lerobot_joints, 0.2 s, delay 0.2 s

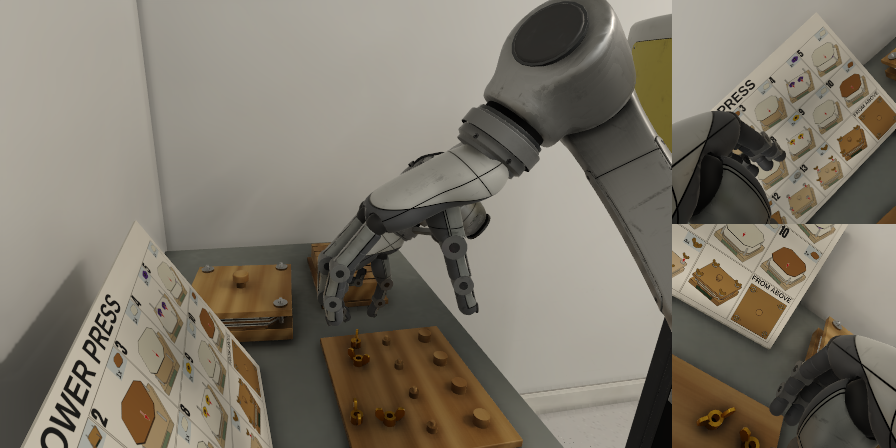R joints 41 35 -69 126 13 -95 82, 527 -58 81, 0 0 -100, 100 5 0, 28, tips 15 28 134, 25 72 135, 7 73 135, -11 44 71. L joints 35 43 -26 144 37 -115 62, 520 218 257, 0 0 -100, -100 0 0, 104, tips 9 10 133, 25 -112 135, 6 -113 135, -11 -113 131. Torso joints 738. Base. Camera 599 571 454, -5 -94 -33, -100 5 2
{"right_j1.pos": 41.0, "right_j2.pos": 35.0, "right_j3.pos": -68.9, "right_j4.pos": 126.0, "right_j5.pos": 13.3, "right_j6.pos": -95.1, "right_j7.pos": 82.2, "right_grip.pos": 27, "right_thumb_x.pos": 14.9, "right_thumb_y.pos": 28.4, "right_thumb_z.pos": 134.0, "right_index_x.pos": 25.4, "right_index_y.pos": 72.3, "right_index_z.pos": 135.3, "right_middle_x.pos": 6.9, "right_middle_y.pos": 72.8, "right_middle_z.pos": 135.2, "right_ring_x.pos": -10.7, "right_ring_y.pos": 43.7, "right_ring_z.pos": 71.2, "left_j1.pos": 34.7, "left_j2.pos": 43.3, "left_j3.pos": -25.8, "left_j4.pos": 144.3, "left_j5.pos": 37.4, "left_j6.pos": -115.4, "left_j7.pos": 62.0, "left_grip.pos": 100, "left_thumb_x.pos": 8.8, "left_thumb_y.pos": 10.0, "left_thumb_z.pos": 133.1, "left_index_x.pos": 24.9, "left_index_y.pos": -112.4, "left_index_z.pos": 134.9, "left_middle_x.pos": 6.5, "left_middle_y.pos": -112.6, "left_middle_z.pos": 135.3, "left_ring_x.pos": -11.3, "left_ring_y.pos": -113.2, "left_ring_z.pos": 131.3, "t1.pos": 737.8, "forward.pos": 0.0, "left.pos": 0.0, "turn_left.pos": 0.0}

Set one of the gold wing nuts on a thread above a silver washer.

{"right_j1.pos": 40.6, "right_j2.pos": 34.7, "right_j3.pos": -69.2, "right_j4.pos": 125.0, "right_j5.pos": 12.6, "right_j6.pos": -94.1, "right_j7.pos": 82.1, "right_grip.pos": 27, "right_thumb_x.pos": 14.6, "right_thumb_y.pos": 28.5, "right_thumb_z.pos": 134.0, "right_index_x.pos": 25.4, "right_index_y.pos": 72.8, "right_index_z.pos": 135.4, "right_middle_x.pos": 6.9, "right_middle_y.pos": 72.8, "right_middle_z.pos": 135.2, "right_ring_x.pos": -10.7, "right_ring_y.pos": 43.7, "right_ring_z.pos": 71.4, "left_j1.pos": 34.7, "left_j2.pos": 43.3, "left_j3.pos": -25.8, "left_j4.pos": 144.3, "left_j5.pos": 37.4, "left_j6.pos": -115.4, "left_j7.pos": 62.0, "left_grip.pos": 100, "left_thumb_x.pos": 8.8, "left_thumb_y.pos": 10.0, "left_thumb_z.pos": 133.1, "left_index_x.pos": 24.9, "left_index_y.pos": -112.4, "left_index_z.pos": 134.9, "left_middle_x.pos": 6.5, "left_middle_y.pos": -112.6, "left_middle_z.pos": 135.3, "left_ring_x.pos": -11.3, "left_ring_y.pos": -113.2, "left_ring_z.pos": 131.3, "t1.pos": 737.8, "forward.pos": 0.1, "left.pos": 0.0, "turn_left.pos": 0.0}
